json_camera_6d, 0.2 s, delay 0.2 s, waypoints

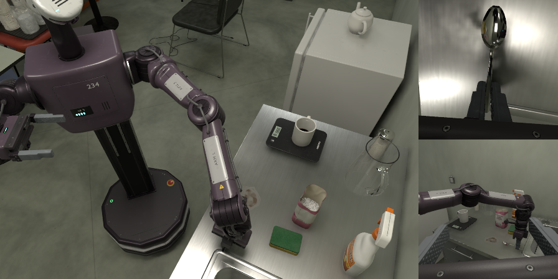R -395 -11 768, 100 -4 8, 8 75 -66, 110. L 59 332 992, -9 55 83, 90 40 -17, 7. Camera 1009, -4 -62 -78
{"right": {"position": [-0.395, -0.011, 0.768], "rotation": [0.029, -0.665, -0.746, 0.082, 0.746, -0.661], "gripper": 0.110}, "left": {"position": [0.059, 0.332, 0.992], "rotation": [0.425, -0.730, 0.534, 0.901, 0.398, -0.173], "gripper": 0.007}}

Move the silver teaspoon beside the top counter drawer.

{"right": {"position": [-0.395, -0.013, 0.769], "rotation": [0.029, -0.666, -0.745, 0.082, 0.744, -0.663], "gripper": 0.110}, "left": {"position": [0.081, 0.281, 1.003], "rotation": [0.611, -0.644, 0.461, 0.791, 0.529, -0.308], "gripper": 0.000}}
